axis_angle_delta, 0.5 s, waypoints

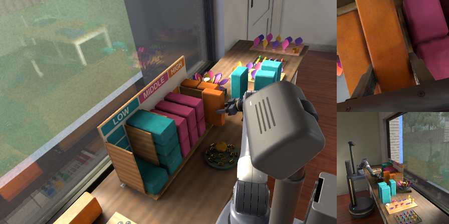R 436 -567 164, 91 -1 -43, 1 100 1, 54. Base. Camera -92 531 1094, 52 -61 -60, -82 -54 -16

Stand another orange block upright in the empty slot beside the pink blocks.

position: 0.7 0.0 -0.2; rotation: -0.05 -0.81 -0.59 0.3; gripper: 5.2
base: 0.0 0.0 0.0
